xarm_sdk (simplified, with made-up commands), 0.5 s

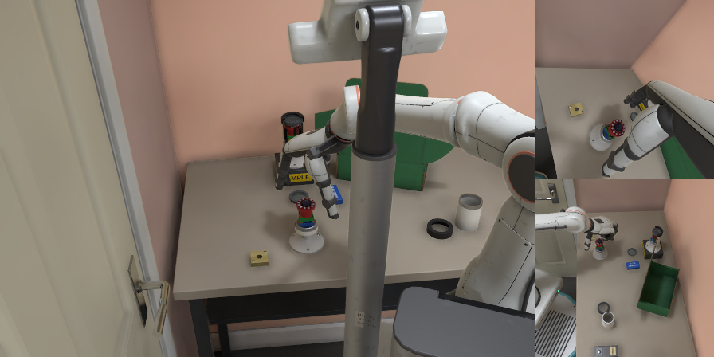R 329 372 137, 0 0 -100, 48 88 0, 136, tips 21 -16 175, 33 147 178, 9 149 178, -14 57 94, -30 55 84. Base. Camera -612 58 854, 76 33 -56, 36 -93 -5
arm.set_servo_cartesian([329.2, 372.0, 137.1, -179.9, 0.2, 151.4])
arm.set_gripper_position(850)
arm.move_thumb(21.4, -15.9, 175.1)
arm.move_index(33.5, 147.3, 177.5)
arm.move_middle(8.8, 149.0, 177.7)
arm.move_ring(-13.7, 57.1, 93.7)
arm.move_little(-30.0, 55.3, 84.4)
base.move(0.0, 0.0, 0.0)

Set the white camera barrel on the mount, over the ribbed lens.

arm.set_servo_cartesian([345.5, 341.7, 138.9, -179.9, 0.2, 151.6])
arm.set_gripper_position(720)
arm.move_thumb(21.5, -0.1, 176.4)
arm.move_index(33.4, 131.7, 178.0)
arm.move_middle(8.8, 133.6, 177.7)
arm.move_ring(-13.8, 57.0, 93.6)
arm.move_little(-29.8, 55.3, 83.9)
